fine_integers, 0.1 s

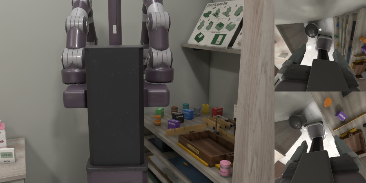R 318 -144 272, 0 0 -100, 0 -100 0, 94. L 430 163 289, 0 0 -100, 0 -100 0, 94. Base. Camera -1270 -67 605, 97 -2 -22, -2 -100 -1
31830,-14383,27172,31414,3,-19,9400,42977,16310,28881,31415,0,-11,9400,0,0,0

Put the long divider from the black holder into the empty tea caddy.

31380,-16387,26595,31323,276,-53,5400,43101,16342,28819,31418,-1,-30,9400,-8,3,4
